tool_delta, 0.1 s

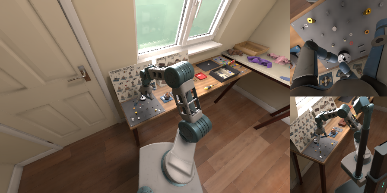R 5 670 547, -1 100 1, -73 -1 68, 12, tips 0 -15 128, 124 0 138, 0 15 127, -124 0 139. Base. Head -1 50. Camera 1495, 0 77 64, 100 0 0

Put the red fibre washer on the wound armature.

R534517517501500527501i500500500m500500500r500500500 B500500500
